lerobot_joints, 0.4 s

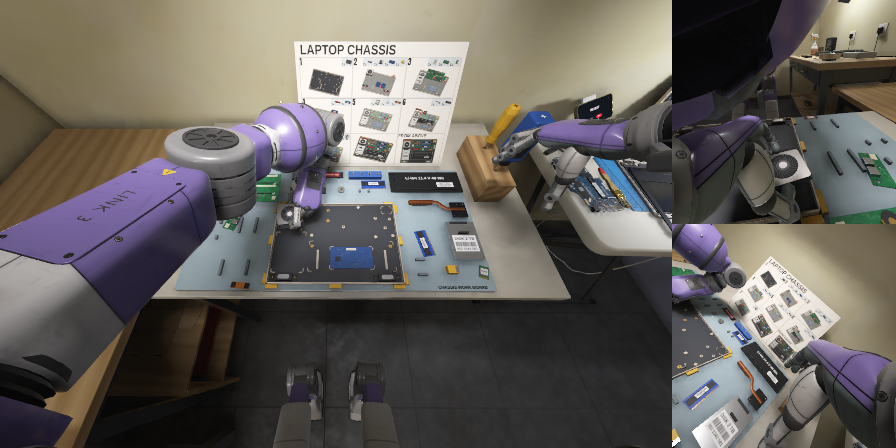R joints 62 97 -40 125 82 -46 16, 429 -334 205, 0 0 -100, 94 33 0, 96, tips 15 -12 123, 21 106 124, 4 106 125, -13 107 122. L joints 98 -2 -101 30 98 -116 -126, 463 117 33, -14 50 -85, 98 16 -6, 31, tips 16 -16 108, 16 -78 109, 6 -45 63, -10 -43 56. Torso joints 409. Base. Head 0 60. Camera 161 0 512, 50 0 -87, 0 -100 0
{"right_j1.pos": 62.2, "right_j2.pos": 97.3, "right_j3.pos": -40.3, "right_j4.pos": 125.3, "right_j5.pos": 82.5, "right_j6.pos": -45.8, "right_j7.pos": 15.6, "right_grip.pos": 100, "right_thumb_x.pos": 15.0, "right_thumb_y.pos": -12.1, "right_thumb_z.pos": 123.0, "right_index_x.pos": 21.1, "right_index_y.pos": 105.7, "right_index_z.pos": 124.2, "right_middle_x.pos": 4.0, "right_middle_y.pos": 106.4, "right_middle_z.pos": 125.3, "right_ring_x.pos": -12.5, "right_ring_y.pos": 106.8, "right_ring_z.pos": 121.6, "left_j1.pos": 97.7, "left_j2.pos": -2.5, "left_j3.pos": -101.3, "left_j4.pos": 29.8, "left_j5.pos": 98.0, "left_j6.pos": -116.3, "left_j7.pos": -125.7, "left_grip.pos": 32, "left_thumb_x.pos": 15.7, "left_thumb_y.pos": -16.0, "left_thumb_z.pos": 108.3, "left_index_x.pos": 15.6, "left_index_y.pos": -78.4, "left_index_z.pos": 109.0, "left_middle_x.pos": 6.3, "left_middle_y.pos": -44.8, "left_middle_z.pos": 63.1, "left_ring_x.pos": -9.9, "left_ring_y.pos": -42.9, "left_ring_z.pos": 55.6, "t1.pos": 408.6, "forward.pos": 0.0, "left.pos": 0.0, "turn_left.pos": 0.0, "pan.pos": 0.0, "tilt.pos": 60.0}

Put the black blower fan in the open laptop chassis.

{"right_j1.pos": 62.2, "right_j2.pos": 97.4, "right_j3.pos": -40.3, "right_j4.pos": 125.3, "right_j5.pos": 82.5, "right_j6.pos": -45.7, "right_j7.pos": 15.6, "right_grip.pos": 100, "right_thumb_x.pos": 14.9, "right_thumb_y.pos": -12.0, "right_thumb_z.pos": 123.1, "right_index_x.pos": 21.1, "right_index_y.pos": 105.6, "right_index_z.pos": 124.2, "right_middle_x.pos": 3.9, "right_middle_y.pos": 106.3, "right_middle_z.pos": 125.3, "right_ring_x.pos": -12.6, "right_ring_y.pos": 106.7, "right_ring_z.pos": 121.6, "left_j1.pos": 97.0, "left_j2.pos": -3.8, "left_j3.pos": -104.2, "left_j4.pos": 31.9, "left_j5.pos": 94.5, "left_j6.pos": -116.2, "left_j7.pos": -130.9, "left_grip.pos": 16, "left_thumb_x.pos": 16.0, "left_thumb_y.pos": -22.9, "left_thumb_z.pos": 107.4, "left_index_x.pos": 16.8, "left_index_y.pos": -69.9, "left_index_z.pos": 106.5, "left_middle_x.pos": 6.3, "left_middle_y.pos": -44.9, "left_middle_z.pos": 63.1, "left_ring_x.pos": -9.9, "left_ring_y.pos": -42.9, "left_ring_z.pos": 55.6, "t1.pos": 408.6, "forward.pos": -0.1, "left.pos": 0.0, "turn_left.pos": 0.0, "pan.pos": -0.1, "tilt.pos": 60.0}
